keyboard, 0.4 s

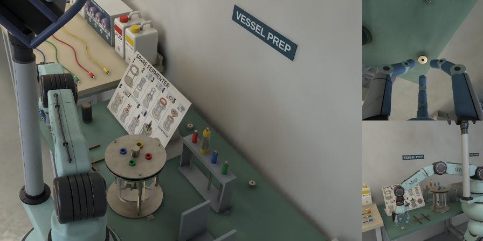R -435 1198 1343, -1 100 -1, -85 -2 -53, 37, tips 0 -27 147, 23 13 146, -23 13 146. Base. Camera 2036, 5 65 76, 100 -8 0

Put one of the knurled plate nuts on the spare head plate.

> d1 f8
